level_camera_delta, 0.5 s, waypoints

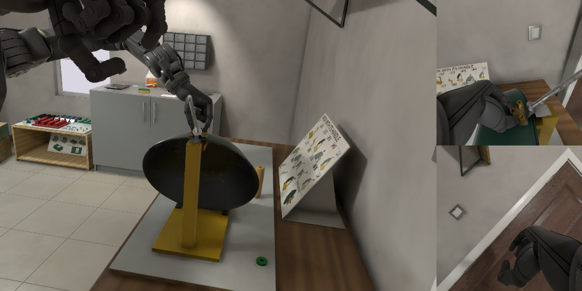R -61 29 264, 63 77 -10, 76 -64 -11, 11, tips 14 23 91, 14 56 92, 5 36 62, -8 34 55, -17 33 50. L -28 225 759, 7 85 -52, -99 -1 -15, 5, tips 12 -27 104, 13 -52 106, 5 -37 55, -8 -35 49, -18 -35 44. Base. Camera 538, 3 33 94, 100 -8 0

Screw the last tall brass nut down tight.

R500500500500500500501t500500500i501499500m500500500r500500500l500500499 L502499500499489499498t501498500i500503500m500501504r499500504l501501503 B500500500
